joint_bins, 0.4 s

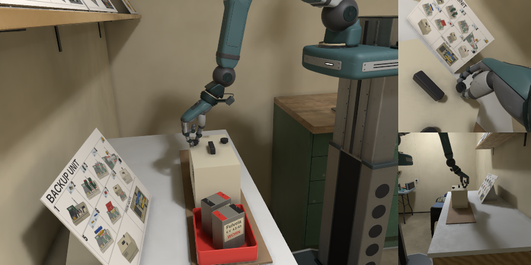R joints 0 54 113 -25 0, 584 18 187, 0 0 -100, 100 0 0, 1, tips 2 35 124, 27 59 125, 7 45 69. Torso joints 952. Camera 785 1007 587, -20 -92 -35, -97 23 -5

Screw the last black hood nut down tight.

128 128 128 128 128 0 131 128 126 125 129 128 128 128 128 128
